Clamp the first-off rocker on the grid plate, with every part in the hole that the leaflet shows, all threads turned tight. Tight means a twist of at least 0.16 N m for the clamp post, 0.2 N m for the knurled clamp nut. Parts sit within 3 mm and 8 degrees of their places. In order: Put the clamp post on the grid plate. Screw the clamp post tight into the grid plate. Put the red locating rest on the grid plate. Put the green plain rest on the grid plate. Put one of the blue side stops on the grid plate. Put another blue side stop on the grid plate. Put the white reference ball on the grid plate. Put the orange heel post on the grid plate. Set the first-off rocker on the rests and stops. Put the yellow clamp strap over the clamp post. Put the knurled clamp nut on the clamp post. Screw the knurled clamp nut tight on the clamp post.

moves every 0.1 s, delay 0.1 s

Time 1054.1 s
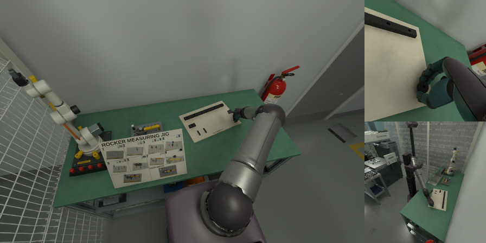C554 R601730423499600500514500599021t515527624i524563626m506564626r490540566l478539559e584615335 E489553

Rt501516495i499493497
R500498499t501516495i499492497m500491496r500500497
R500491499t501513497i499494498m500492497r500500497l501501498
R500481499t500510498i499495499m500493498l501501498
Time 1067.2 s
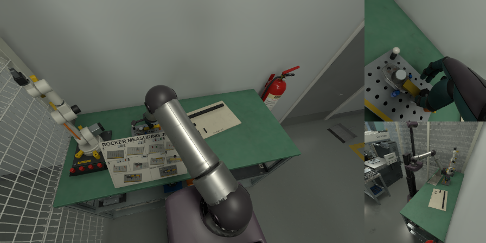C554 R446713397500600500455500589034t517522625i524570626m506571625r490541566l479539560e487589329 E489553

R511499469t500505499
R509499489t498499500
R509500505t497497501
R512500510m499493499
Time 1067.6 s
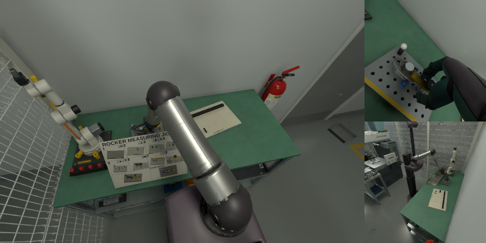C554 R449713391499600500455500589033t516525624i524570626m507575626r490541566l479539560e490585330 E489553

R517500510m499493499
R519500508
R519500505m499492498
R518500503m499493498
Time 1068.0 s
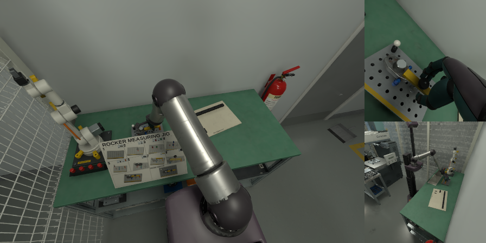C554 R453713394499600500455500589034t515523625i525574626m506571626r490541566l479539560e495585333 E489553

R519501498i499496499m500495498
R516501495i499493499m500501500
R506500502i498491499m501503501
R494500511i499489498m500504501
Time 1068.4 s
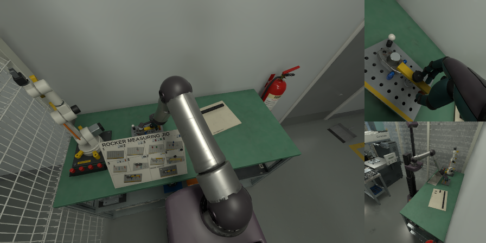C554 R458713394500600500455500589034t515523625i524576626m506568625r490541566l479539560e499584334 E489553

R491500512i499490498
hold
R499499502
Ri500501500
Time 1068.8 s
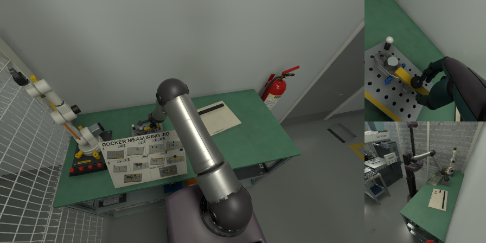C554 R455713397500600500455500589030t515523625i523566624m506571625r490541566l479539560e496586334 E489553

R501499500i501504501
R500499501
R494499509
R488499516i500502500
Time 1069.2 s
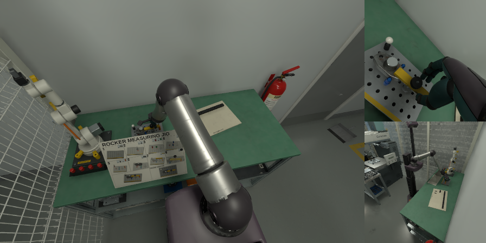C554 R455713398500600500455500589032t515523625i524570625m506571625r490541566l479539560e495587334 E489553

R488500510i500501500
R494500498
R495499489
R493499487t504504499
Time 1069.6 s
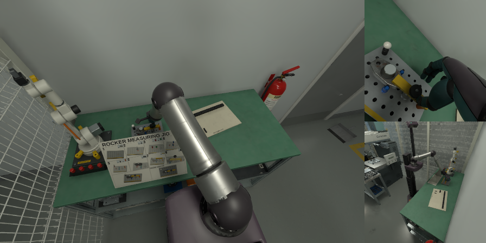C554 R451713400500600500455500589035t512521625i524571625m506571625r490541566l479539560e492589333 E489553

R489499490t505504499
R486499494
R485499501t507506499
R488498502t506508499
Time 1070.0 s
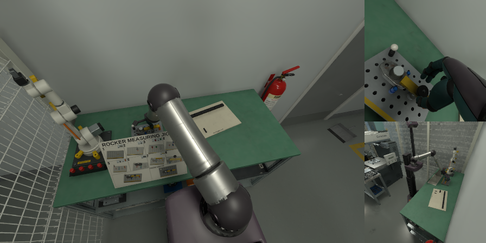C554 R447713398500600499455500589038t514518625i524571625m506571625r490541566l479539560e488589330 E489553

R498498484t504509499
R509498465t501509499
R511498469t499504499
R509499489t497498500
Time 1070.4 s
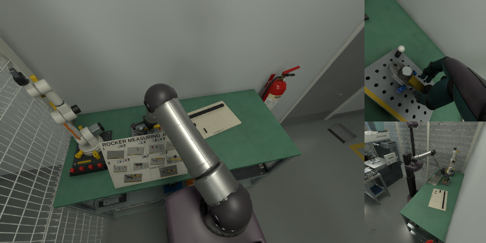C554 R448713390500600500455500589030t518527624i524571625m506573626r490541566l479539560e488585329 E489553

R509500506t497496501
R512500510m500495499
R516500510
R518500508m499495499
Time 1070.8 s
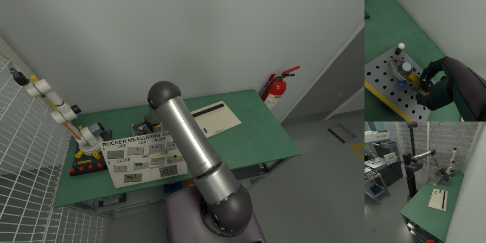C554 R451713393500600500455500589034t515523624i524571625m507574626r490541566l479539560e492586331 E489553

R518500506m499494499
R518500503m499494498
R518500498m500496499
R517500496i498495500m500501500
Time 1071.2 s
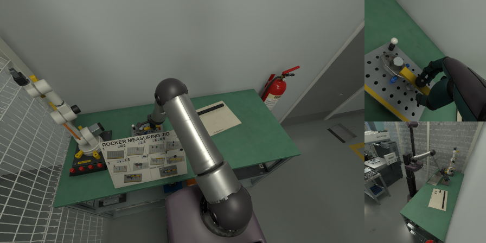C554 R456713394500600500455500589034t515523625i525576626m506568624r490541566l479539560e497585334 E489553

R506500502i498493500
R494500512i498490499m500503501
R484500521i499491499
R481500523i500496499
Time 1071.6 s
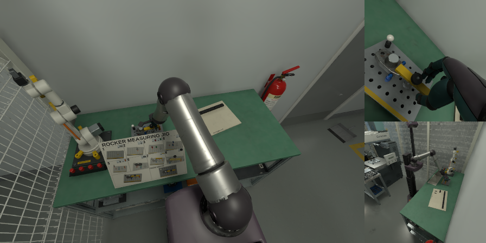C554 R455713398500600500455500589031t515523625i523568625m506571625r490541566l479539560e495587334 E489553

R488499513i501501500
R495498499i501503500
R496498490
R493499488t503505499i500502500
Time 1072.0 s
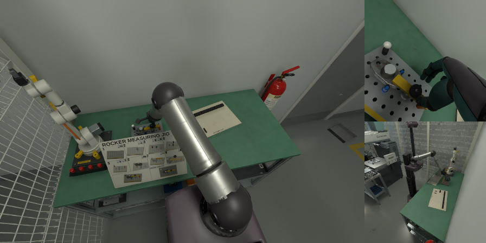C554 R451713400500600500455500589035t512521625i524570625m506571625r490541566l479539560e492589333 E489553

R488499490
R485498494t506504500
R485498500
R488498502t507508499
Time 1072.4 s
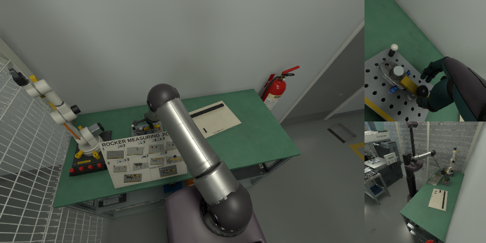C554 R447713398500600499455500589038t514518625i524571625m506571625r490541566l479539560e487589330 E489553

R499499484t504510499
R509499465
R511498469t499504499
R509498489t497498500
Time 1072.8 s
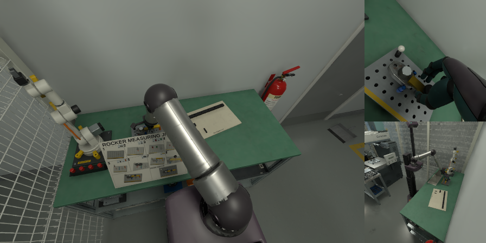C554 R448713390500600500455500589030t518527624i524571625m506574626r490541566l479539560e488585329 E489553

R509500506t497496500m500497499
R512500510
R516500510m500495498
R518500508
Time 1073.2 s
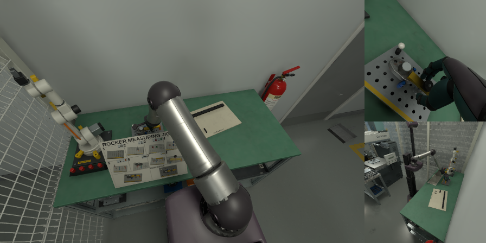C554 R451713393500600500455500589034t515523624i524571625m507575626r490541566l479539560e491586331 E489553

R518500506m499493498
R518500503
R518500498
R516500496i499495500m500501501
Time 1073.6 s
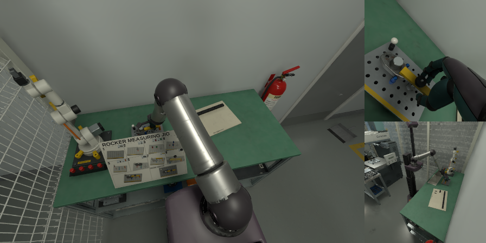C554 R456713394500600500455500589034t515523624i524576626m506568624r490541566l479539560e496585333 E489553

R506500502i499492499m500503501
R495500511i499490499
R491500512i499490498
hold
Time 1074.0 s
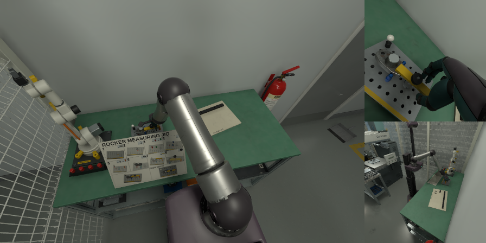C554 R455713397500600500455500589031t515523624i523568625m506571625r490541566l479539560e496586334 E489553

Ri500501500
Ri501504501
hold
R500499501
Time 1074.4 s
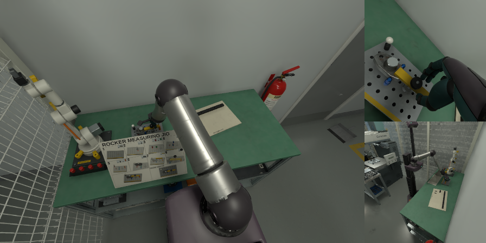C554 R455713398500600500455500589032t515523624i524570625m506571625r490541566l479539560e495587334 E489553

R494499509
R489499515
R490499509501501500500
R495499498
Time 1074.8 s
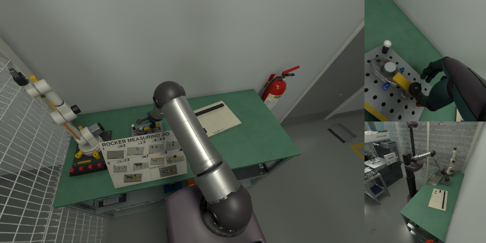C554 R452713401500600500455500589036t514520624i524571625m506571625r490541566l479539560e492589333 E489553

R495498489t502503500
R493499488t503504500
R489499490t505504501
R485499494
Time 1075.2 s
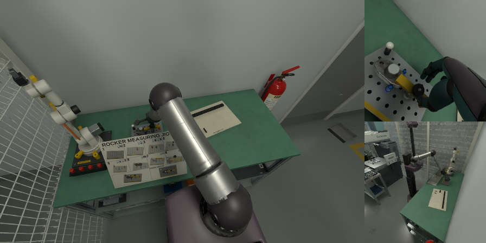C554 R450713398500600501456500590036t511519624i524571625m506571625r490541566l479539560e489588331 E489553

R485499500t507506500
R488499501t507508499
R499499484t505510499
R509498465t502509499
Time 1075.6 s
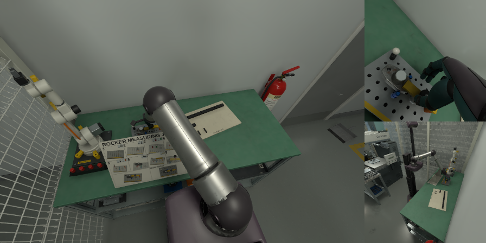C554 R446713397500600500456500590032t518524625i524571625m506571625r490541566l479539560e486589329 E489553

R512498469t499503499
R509498488t497498500
R508500505t497496500
R511501510m500494499
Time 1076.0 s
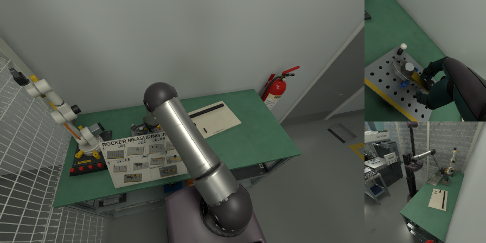C554 R448713391500600501456499590033t516525624i524571625m507575626r490541566l479539560e488585329 E489553

R516500510t499498500m499494499
R518500509t499499500m499494499
R519500506m499493498
R518500503m499493498
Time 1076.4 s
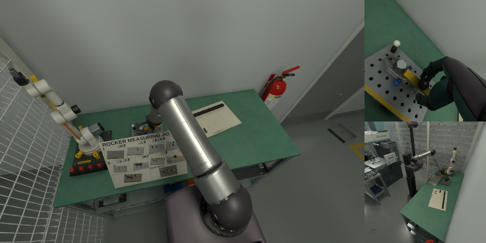C554 R453713394500600501456499590034t515523624i525573626m506571626r490541566l479539560e493585331 E489553

R519500498
R516500495i498495499m500501500
R506500502i498492499m501503501
R493500513i498490499
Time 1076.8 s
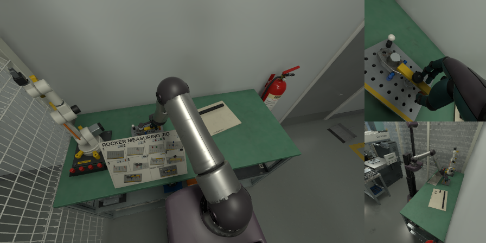C554 R457713394500600501456499590034t515523624i524576626m506569625r490541566l479539560e496584333 E489553

R484500522i499490499m500502501
R482500524
R488499512i501501500m500501500
R495499498i501504500
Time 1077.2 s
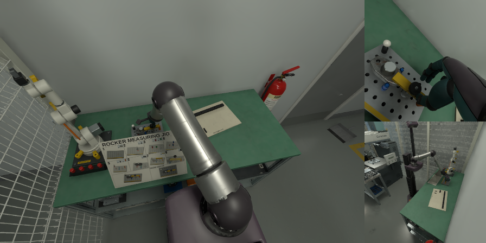C554 R452713401500600500456500590034t513519624i523567625m506571625r490541566l479539560e492589333 E489553

R496498490
R493499488t503504500
R488499490t504504500
R485499494
